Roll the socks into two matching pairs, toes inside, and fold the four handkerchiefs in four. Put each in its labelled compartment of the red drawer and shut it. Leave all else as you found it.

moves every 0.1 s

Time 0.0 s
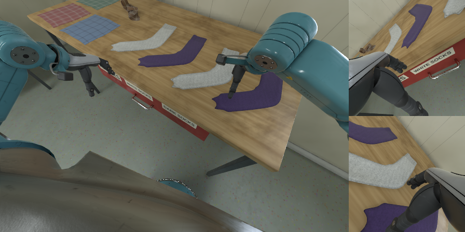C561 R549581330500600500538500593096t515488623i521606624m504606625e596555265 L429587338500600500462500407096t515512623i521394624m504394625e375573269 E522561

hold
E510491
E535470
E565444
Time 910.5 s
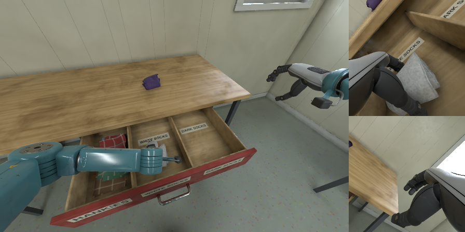C545 R587561347492586550486450585059t515510624i521584625m504584625e623569248 L476636320500600500531500405096t515510624i521397625m504397625e411578288 E500545

Lt500501500i500499500m500498500
Lt500503499i500497499m500496500
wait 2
Lt500503499i500497499m500498499
Lt500504498i500495497m500496498
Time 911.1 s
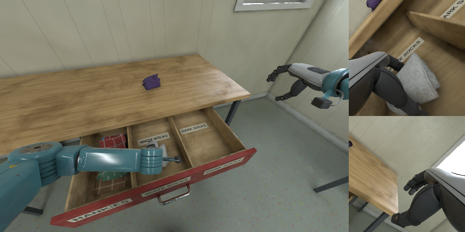C545 R587561347492586550486450585059t515510624i521584625m504584625e623569248 L476636320500600500531500405096t515513623i521395624m504393625e411578288 E500545

hold
Li500497498m500498499
hold
hold
hold
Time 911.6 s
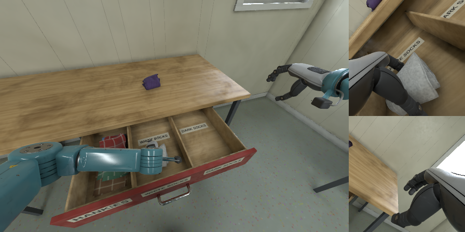C545 R587561347492586550486450585059t515510624i521584625m504584625e623569248 L476636320500600500531500405096t515516621i521394624m504390623e411578288 E500545

hold
hold
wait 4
Lt500503498i500493496m500497498
Li500493496
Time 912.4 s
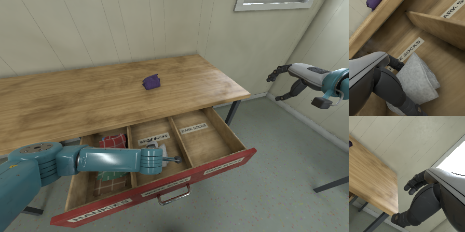C545 R587561347492586550486450585059t515510624i521584625m504584625e623569248 L476636320500600500531500405096t515517620i521393624m504388622e411578288 E500545

Lt501503498i500493496
Lt501502499
Lt499501500
Lt500504498i500490494m500496498
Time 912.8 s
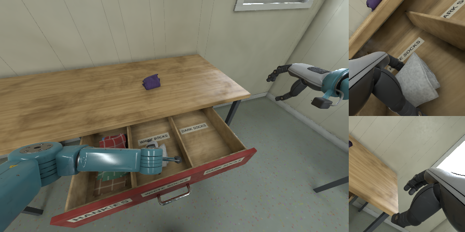C545 R587561347492586550486450585059t515510624i521584625m504584625e623569248 L476636320500600500531500405096t515519619i521391623m504387621e411578288 E500545

hold
hold
Lt500501499
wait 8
L500499500
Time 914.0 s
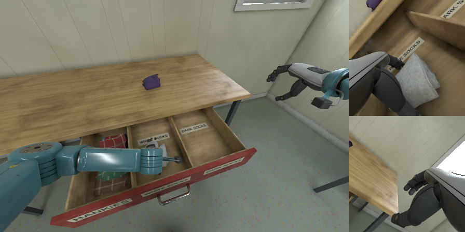C545 R587561347492586550486450585059t515510624i521584625m504584625e623569248 L476636320500600500531500405096t515523617i521385620m504383619e411578288 E500545

L500493500
L500486500
L500482500
L500480501
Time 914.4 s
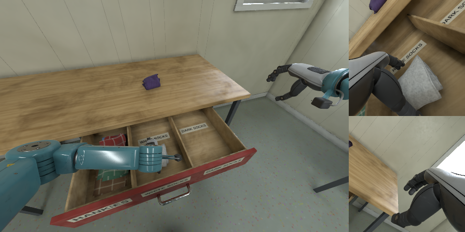C545 R587561347492586550486450585059t515510624i521584625m504584625e623569248 L476631320500600500530500405096t515523617i521385620m504383619e410577288 E500545

L500478501
L499477501
L499477501i501496497e498487506
L498476501i501496497
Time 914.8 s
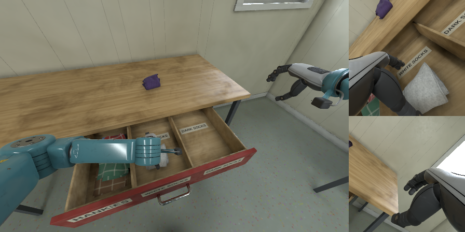C545 R587561347492586550486450585059t515510624i521584625m504584625e623569248 L475622320500600500530500405096t515523617i521385620m504383619e410572290 E500545

L495477501
L493478500i500496497
L492478501i500496497
L493480501i500496497
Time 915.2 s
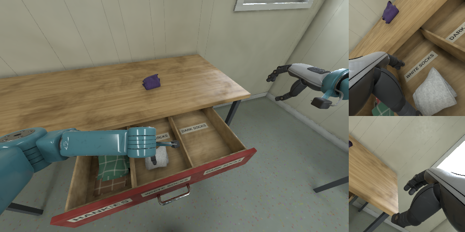C545 R587561347492586550486450585059t515510624i521584625m504584625e623569248 L473612321500600500531500405096t515523617i521385620m504383619e407568292 E500545

L492483501i500496497
L493486501i500496497
L496492500i500497497
Li500497497
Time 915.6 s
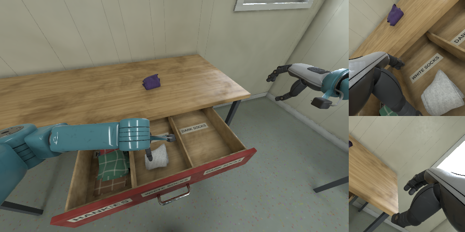C545 R587561347492586550486450585059t515510624i521584625m504584625e623569248 L470606321500600500530500405096t515523617i521385620m504383619e405565292 E500545

Li500497497
Li500496497
L500498501e499495502
L499489503501500500500e498486505
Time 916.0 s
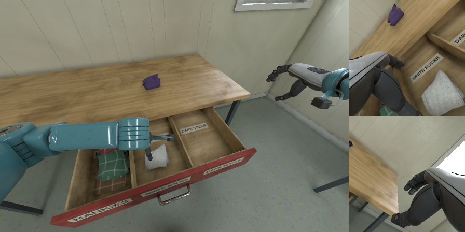C545 R587561347492586550486450585059t515510624i521584625m504584625e623569248 L470605321500600500531500405096t515523617i521385620m504383619e405565292 E500545

L499480506e498476507
L499475508502500501500e499467509
L499473511502500501500i501496497e499464508
L498474514502500501500i501496497e499467506
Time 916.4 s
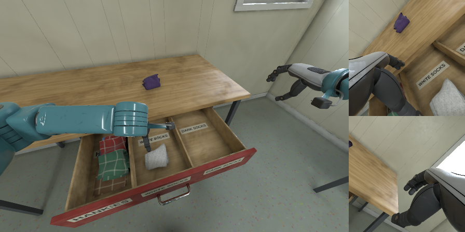C545 R587561347492586550486450585059t515510624i521584625m504584625e623569248 L469595325499600503531503405096t515523617i521385620m504383619e404552295 E500545

L497475516503500501500i501496497e499475503
L497477520503499501500i500496497
L497478524503498501500i500496497
L496480529503498501500i500496497
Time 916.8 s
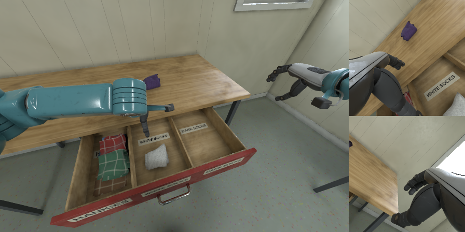C545 R587561347492586550486450585059t515510624i521584625m504584625e623569248 L468585335497600507532508406096t515523617i521385620m504383619e405544296 E500545

L495481534503498501500i500497497
L495484537503498501500i500497497
L495486538503497501500i500496497e507490503
L496490538504497501500i500495496m500500499e509491504
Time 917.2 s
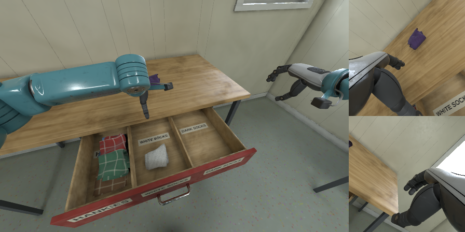C545 R587561348492586550486450585059t515510624i521584625m504584625e623569248 L466578351495599511536511407096t515523617i521385620m504383619e407540298 E500545

L496493537504498501500i500496497
L496497536503498501500t500502499i500497497m500498499
L496497536502497500500t500501500i500499498m500499500
L497498534502497500500t500503498i501494495m500497498
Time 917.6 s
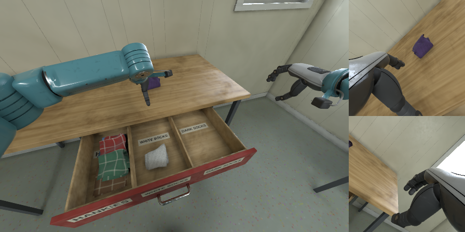C545 R587561347492586550486450585059t515510624i521584625m504584625e623569248 L464576366494599513539515409096t515524617i521385620m504382618e413538300 E500545

L497499533t499500500i501497497m500501500
L497500531502498501500t498503498i501491494m500497498
L498500529t500499500i500498497m500500501e518497504
L498500526502498500500t500503498i500492494m500497498e518497504
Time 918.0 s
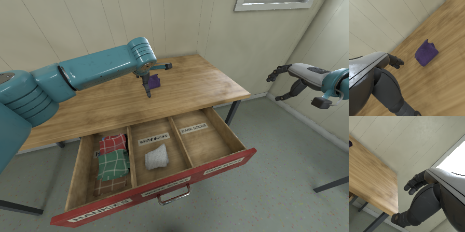C545 R587561347492586550486450585059t515510624i521584625m504584625e623569248 L463576379493599515541516410096t515525616i521381618m504380618e420538302 E500545

L498500523t501502498i500495495e517498504
L499501514501499500500i500498497
hold
Lt500502499
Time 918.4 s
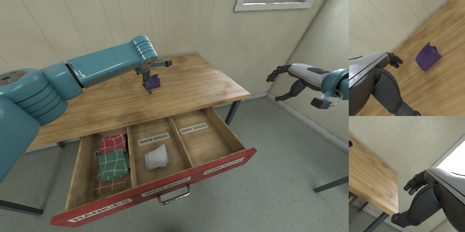C545 R587561348492587550486450585059t515510624i521584625m504584625e623569248 L463576384493599515543517411096t515527614i521379614m504378616e425538302 E500545

hold
hold
hold
L501501500
hold
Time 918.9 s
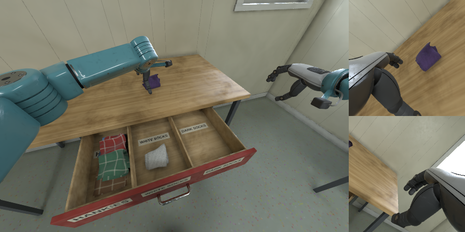C545 R587561348492586550486450585059t515510624i521584625m504584625e623569248 L463576384493598516543517411096t515528614i521379614m504378616e425538303 E500545

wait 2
L499500500
L497500500 B500500498
L494500499500499500500 B501499496
L492500497 B501498495
